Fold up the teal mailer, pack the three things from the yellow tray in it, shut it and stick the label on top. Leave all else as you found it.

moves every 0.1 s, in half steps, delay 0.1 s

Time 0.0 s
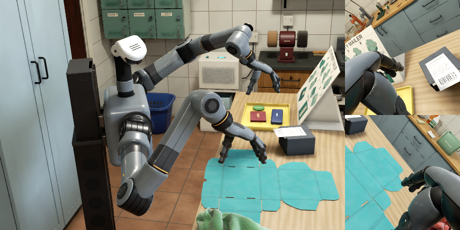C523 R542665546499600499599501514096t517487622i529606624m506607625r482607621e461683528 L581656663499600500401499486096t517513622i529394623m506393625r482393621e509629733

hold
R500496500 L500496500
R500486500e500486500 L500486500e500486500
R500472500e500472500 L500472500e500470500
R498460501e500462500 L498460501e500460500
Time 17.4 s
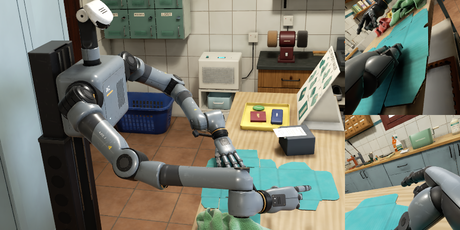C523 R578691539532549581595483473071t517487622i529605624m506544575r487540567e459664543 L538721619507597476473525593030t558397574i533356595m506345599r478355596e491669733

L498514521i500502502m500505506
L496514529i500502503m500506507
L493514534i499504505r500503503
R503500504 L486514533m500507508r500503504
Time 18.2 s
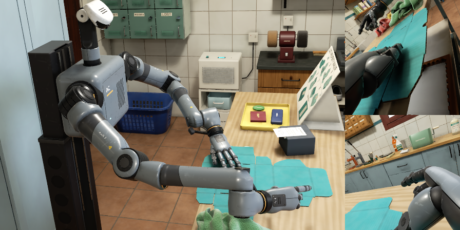C523 R578691539532549581595483473071t517487622i529605624m506544575r487540567e459664543 L533722627508597475473526593030t558397574i534355594m506345598r478355596e486667741

R500500498 L462516512i499505506m500510511
L464518511i499505506r500504504
L465518511
L469518510i499505506m500510511
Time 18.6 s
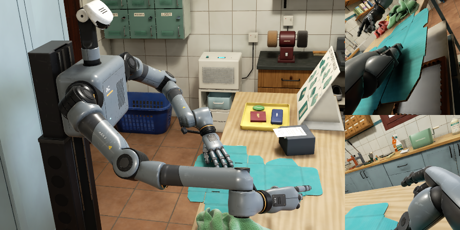C523 R578691539532549581595483473071t517487622i529605624m506544575r487540567e459664543 L526721630508596474473527592029t558397574i533357595m506345599r478355597e481668745

L473518509m500511511
Li499505506
Li499505505
L495518505m500511511
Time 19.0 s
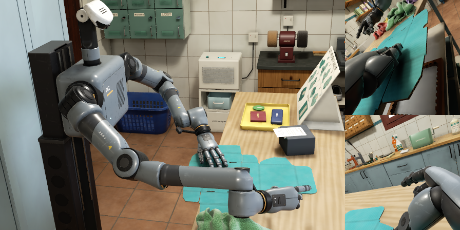C523 R578691539532549581595483473071t517487622i529605624m506544575r487540567e459664543 L522721631508596474472527592028t558397574i533357596m506346600r478356597e478669747

hold
L495514505
L491500504511504504500m500511511r500502503
L487488507511506504500
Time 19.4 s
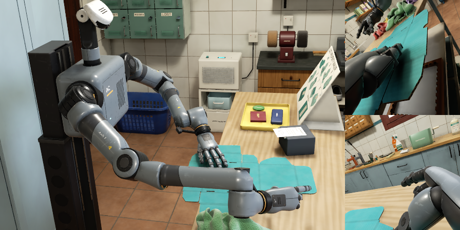C523 R578691539532549581595483473071t517487622i529605624m506544575r487540567e459664543 L522721631508596474472527592028t558397574i533358597m506347601r478357598e478669747

L478484515509512506500r500501501
L470486524508518509500i500500499r500499498
L465490529506522511500i500497497m500506506r500498497
L462492532507524513500i500496496
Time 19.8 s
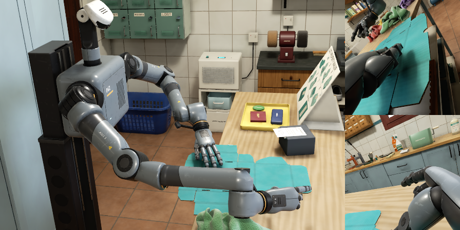C523 R578691538532549581595483473071t517487622i529605624m506544575r487540567e459664543 L517718634503597477479523595023t558397574i533362601m506353608r478358600e480662750

L462494532506524511500m500501501
L465498527504522511500m500500499r500499499
L475506519504516509500m500499498
L486512511503510505500m500499499
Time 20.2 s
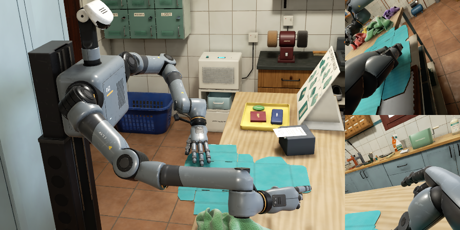C523 R578691538532549581595483473071t517487622i529605624m506544575r487540567e459664543 L509716641492598480494519598024t558397574i533358597m506354608r478356597e482649754

L493516507m500498499
L496516503m500499499
L498514500m500499499
L500512500
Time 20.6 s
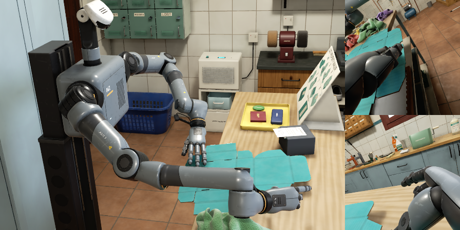C523 R578691539532549581595483473071t517487622i529605624m506544575r487540567e459664543 L507719642489598482498518598026t558397574i533358597m506350604r478356596e482649754

L500510500
L500510500m500499499r500502502
L500512500m500498498r500502503
L498512502
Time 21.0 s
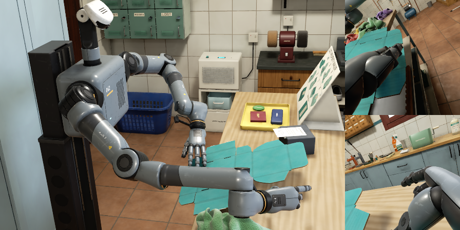C523 R578691539532549581595483473071t517487622i529605624m506544575r487540567e459664543 L507721642489598481498519598027t558397574i533358597m506349604r478354595e482650753

L498512502
L500510500r500503504
L500506500
Lr500502503
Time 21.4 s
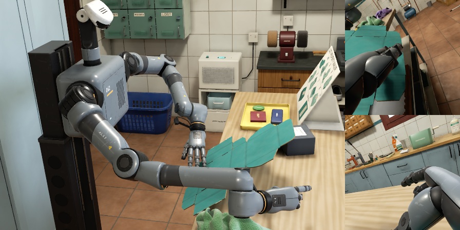C523 R578691539532549581595483473071t517487622i529605624m506544575r487540567e459664543 L507723643489598481498519598028t558397574i533358597m506347602r478354595e482651753

hold
Lr500503503
R503502504
R512508520 Lr500503503
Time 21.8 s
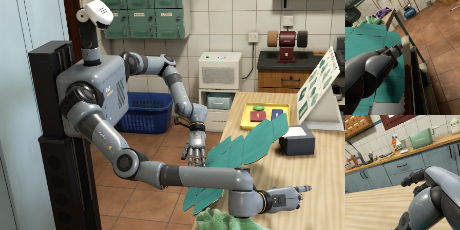C523 R578691539532549581595483473071t517487622i529605624m506544575r487540567e459664543 L507723643489598482498518598028t558397574i533358597m506347602r478355597e482651753

R522512538 L502500500
R527514546 Lr500499498
R525516546500498500500 L502498500r500498496
R521520545 Lr500497495
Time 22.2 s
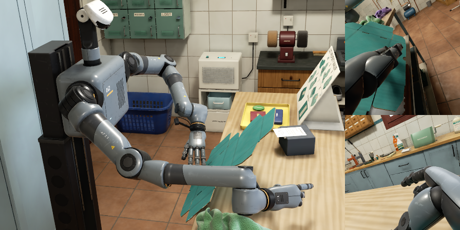C523 R582693545532549581595483473071t517487622i529605624m506544575r487540567e462665546 L507723643489598482498518598028t558397574i533358597m506347602r479361603e482651753

R517522546 L500498500r500496494
R513524544 L500498500r500496493
R511526543 L502496500r499495492
R508526539 Lr500496493
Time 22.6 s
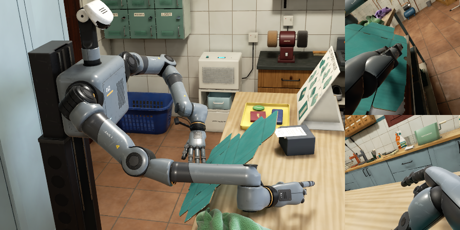C523 R586698555532549581595482474071t517487622i529605624m506544575r487540567e464666551 L507723643489598482498518598028t558397574i533358597m506347602r479359601e482651753

R507524537 Lr499496492
R507522533 L502498500r499495492
R505518525 L502498500500500502500r500498497
R503512514 L502498500r500500501
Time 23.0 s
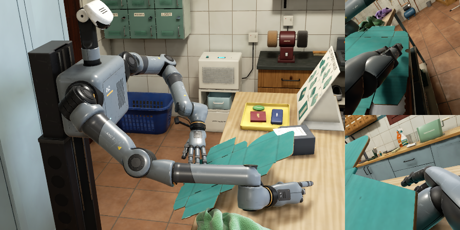C523 R588703564532549581595482474071t517487622i529605624m506544575r487540567e465669554 L507722643489598482498518598028t558397574i533358597m506347602r478354592e482651753

L502498500r500502504
L502496500r500502504
L504496499r500502504
L504496499r500502504
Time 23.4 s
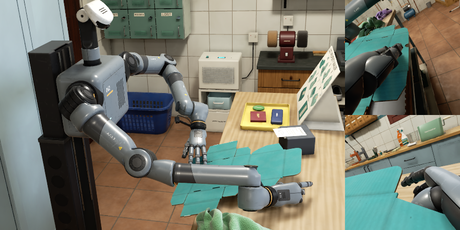C523 R588704566532549581595482474071t517487622i529605624m506544575r487540567e465670555 L507721642489598482498518598028t558397574i533358597m506347601r478353592e482650753

L504494499r500502504
L504494499r500502504
L504494499r500502502
L504494499r500502502
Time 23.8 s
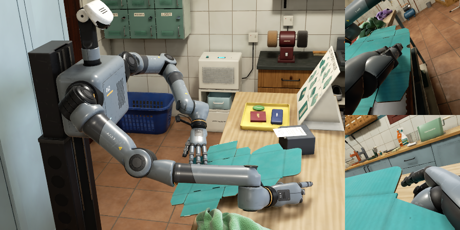C523 R588704565532549581595482474071t517487622i529605624m506544575r487540567e465670555 L508720642488598482498518598028t558397574i533358597m506347601r478354595e483650753

L504494499r500501500
L502488500r500501501
L502482498500498500500
L506478491499492496500
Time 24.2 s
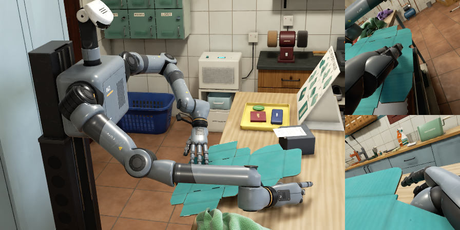C523 R588704565532549581595482474071t517487622i529605624m506544575r487540567e465670555 L509718642488598482498518598028t558397574i533358597m506347602r478356597e483649753

L513478483498484492500
L518482476498474490500r500499500
L523484471497470486500
L527490470495472487500
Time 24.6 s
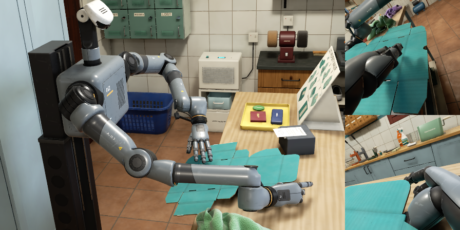C523 R588704565532549581595482474071t517487622i529605624m506544575r487540567e465670555 L512714639495598480487519597028t558397574i533358597m506347602r478356597e482650753

L529496472496478491500r500500499
L530504478499488494500r500499498
L526512487
L517516495r500499498
